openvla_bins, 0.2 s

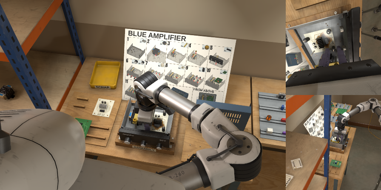R 21 108 1061, 4 63 77, -21 76 -61, 24. Base. Camera 961, -4 -63 -77

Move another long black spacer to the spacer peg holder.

128 129 130 128 128 128 55 128 128 128
